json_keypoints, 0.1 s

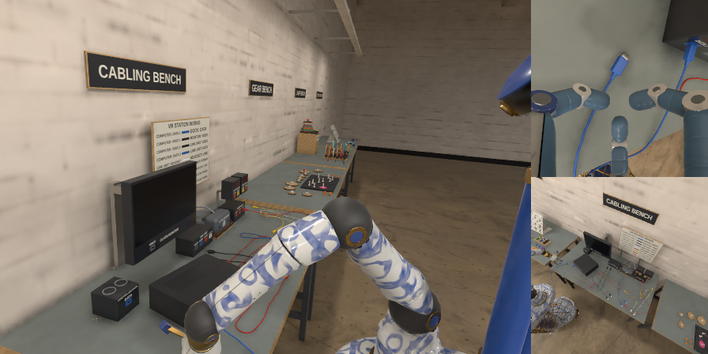R 535 155 68, 29 -46 -84, -50 -82 28, 24, tips 0 -20 133, 17 10 133, -17 10 133. Base. Camera 206 747 702, 29 -92 -24, -95 -32 6
{"arm": {"points": [500.6, 210.8, 168.4, 546.1, 173.0, 61.8, 524.0, 137.2, 74.0], "thumb": [0.0, -19.8, 132.9], "index": [17.1, 9.7, 132.6], "middle": [-17.3, 10.3, 132.5]}, "base": [0.0, 0.0, 0.000]}

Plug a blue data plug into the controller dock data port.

{"arm": {"points": [509.0, 208.3, 155.4, 551.9, 168.0, 48.6, 526.9, 133.7, 60.5], "thumb": [0.0, -19.7, 132.9], "index": [16.3, 9.3, 132.0], "middle": [-18.0, 10.0, 132.8]}, "base": [0.0, -0.3, 0.000]}
